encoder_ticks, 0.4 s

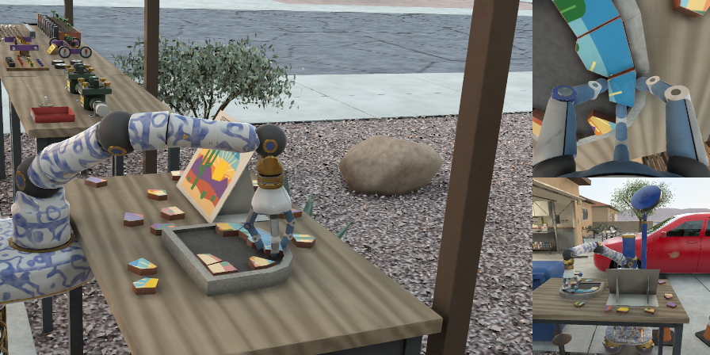R joints -112 -57 -120 58 -43 81 25, 520 -391 49, 10 2 -99, 69 -72 6, 42, tips 0 -30 146, 27 15 146, -23 13 146. Torso joints 415. Base. Camera -161 -1830 709, 40 87 -30, 92 -40 6
770,1404,679,2708,1557,2971,2336,42,0,-30,146,27,15,146,-23,13,146,415,0,0,2048

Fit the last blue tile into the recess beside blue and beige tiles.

766,1417,687,2689,1563,2997,2331,70,0,-45,146,40,22,146,-38,22,146,415,0,0,2048
